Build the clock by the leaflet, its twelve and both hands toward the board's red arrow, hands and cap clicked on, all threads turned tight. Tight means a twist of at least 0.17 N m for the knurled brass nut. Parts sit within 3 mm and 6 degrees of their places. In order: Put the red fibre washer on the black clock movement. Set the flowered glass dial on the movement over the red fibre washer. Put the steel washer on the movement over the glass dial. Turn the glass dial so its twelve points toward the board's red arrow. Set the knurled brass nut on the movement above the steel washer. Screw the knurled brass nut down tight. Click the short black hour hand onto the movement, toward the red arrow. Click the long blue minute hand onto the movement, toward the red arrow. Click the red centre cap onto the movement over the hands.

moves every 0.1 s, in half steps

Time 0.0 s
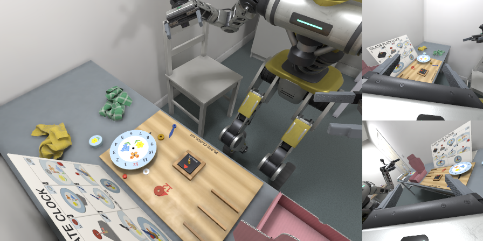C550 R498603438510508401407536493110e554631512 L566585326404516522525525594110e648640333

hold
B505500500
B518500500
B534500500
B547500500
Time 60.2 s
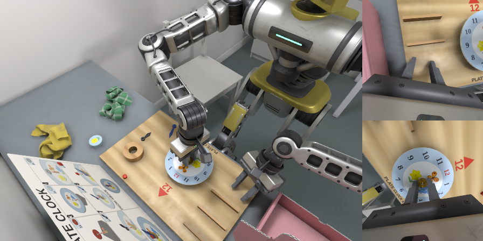C550 R501661340500600499423499436023e474602407 L538667316458588478454500589035e620608288

hold
R500502500
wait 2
R500502500500530500500
R500502500500562500500
R500502500500584500500
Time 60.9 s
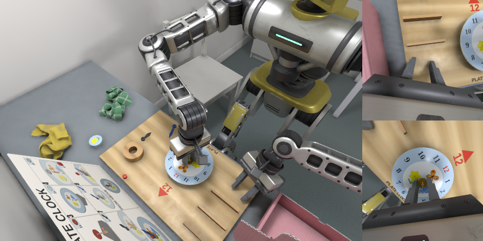C550 R501661340500600500412500453023e474603407 L538667316458588478454500589035e620608288

R500502500500596500500
R501502498500602500500
R501502498501602498500
R501502498501602498500
R500502500500602500500
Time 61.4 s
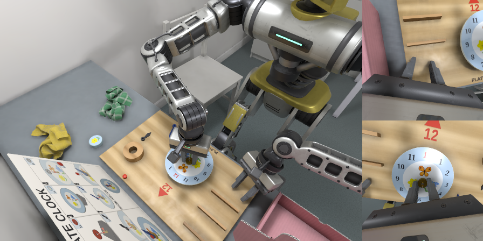C550 R501661340500600500409500541023e475607407 L538667316458588478454500589035e620608288

R500502500500602500500
R500502500500602500500e510526503
R500502500500604500500 Le496496499
R500502500500606500500
R498502499500606500500
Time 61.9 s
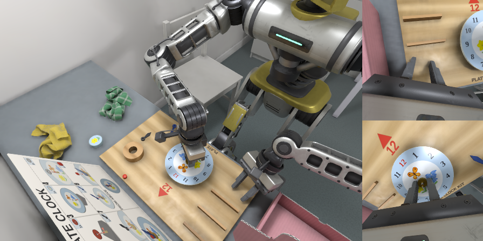C550 R502661340500600500469500595023e478612408 L538667316458588478454500589035e620608287

R498502499500604500504
R498502499500604500500
R500502500500604500500
R499500502500592500500
R500500500500576500500
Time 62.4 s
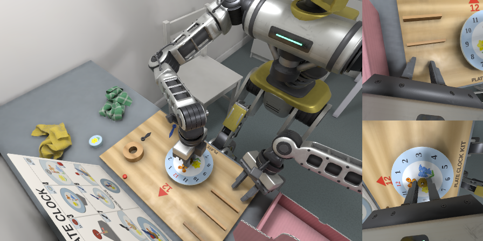C550 R501661340500600500563501578024e481618408 L538667316458588478454500589035e620608287

R500500500501548498500
hold
hold
hold
R500500500500500500515
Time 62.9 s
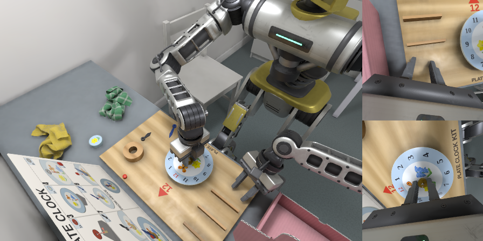C550 R501661340500600500578500563023e481619408 L538667316458588478454500589035e620608287

hold
hold
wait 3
R500500500500500500495
hold
hold
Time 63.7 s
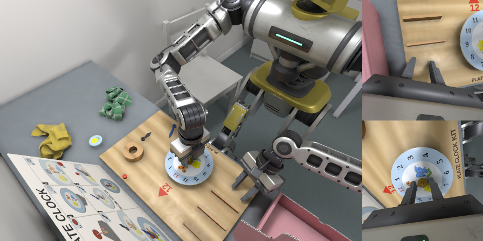C550 R501661340500600500578500563033e481619408 L538667316458588478454500589035e620608287

hold
R500500500500484500500
R500500500500454500500
R500500500500426500500
R500500500500408500500
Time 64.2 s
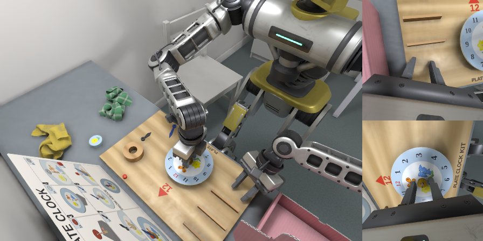C550 R501661340500600500548500588033e480617408 L538667316458588478454500589035e620608287

R500500500500398500500
R501500498500394500500
R500502500500394500500
R498502499500394500500
R498500499500394500500
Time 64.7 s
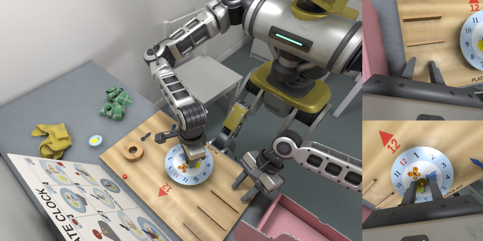C550 R501661340500600500455500589033e477611408 L538667316458588478454500589035e620608287

R501500498500394500500
R500500500500400500500
R500500500500414500500
R500500500500440500500
R500502500500470500500
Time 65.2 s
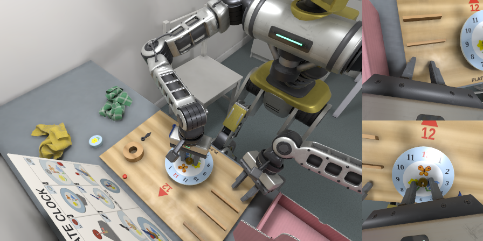C550 R502661340500600500407500536033e475607407 L538667316458588478454500589035e620608287

hold
hold
R498500499500502500484
hold
hold
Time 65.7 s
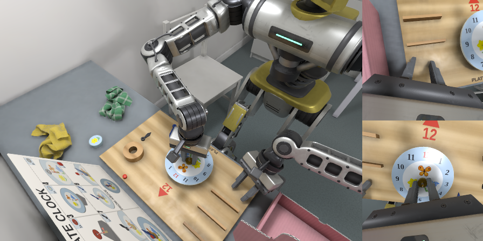C550 R501661340500600500406500535023e475607408 L538667316458588478454500589035e620608287

R501500498
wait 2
R501500498500530500500
R501500498500562500500
R500500500500588500500
R502500501500604500500
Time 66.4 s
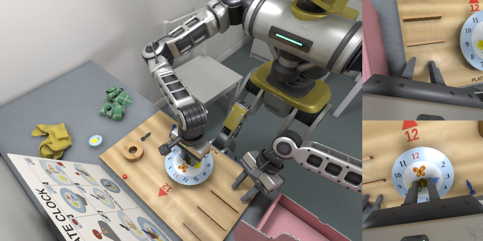C550 R501661340500600500426500567024e476609408 L538667316458588478454500589035e620608287

R500500500500610500504
R500500500500608500500
R500500500500610500500
R500502500500610500500
R498502499500610500500
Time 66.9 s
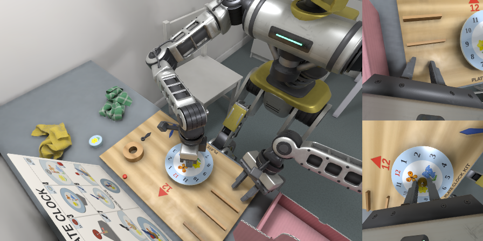C550 R502661340500600500524500597024e478614408 L538667316458588478454500589035e620608287

R498502501500610500500
R499502502500596500500
R502502501500578500500
R502502501502548499500
R502502501502520499500
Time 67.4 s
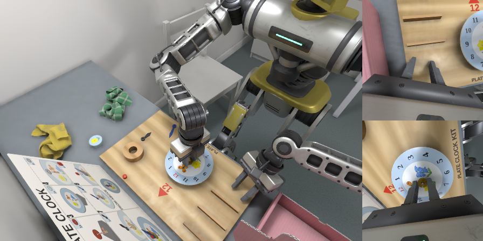C550 R501661340500600500578500563023e481619408 L538667316458588478454500589035e620608287

hold
R499502502500500500504
hold
R499502502500498500515
hold
R500500500
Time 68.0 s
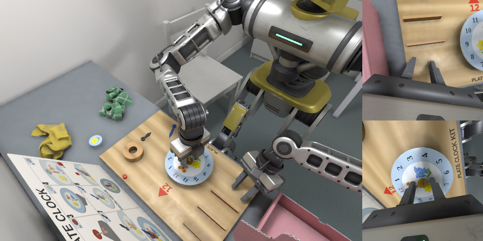C550 R501661340500600500579500561038e481619408 L538667316458588478454500589035e620608287

hold
hold
hold
R500500500500500500495
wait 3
R500502500500484500500
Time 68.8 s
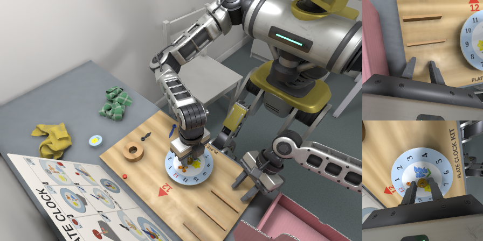C550 R501661340500600500579500561033e481619408 L538667316458588478454500589035e620608287

R500502500500454500500
R500500500500426500500
R501498498500406500500
R500500500500396500500
R500500500500392500500
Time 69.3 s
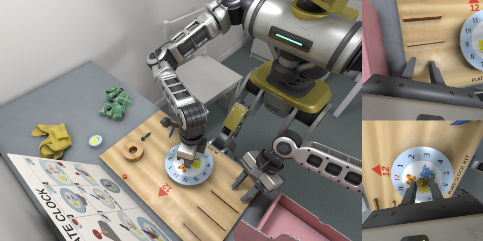C550 R502661340500600500523501597033e479614408 L538667316458588478454500589035e620608287

R500500500500392500500
R501500498500392500500
R498500499500394500500
R498502499502394501500
R500500500500400500500
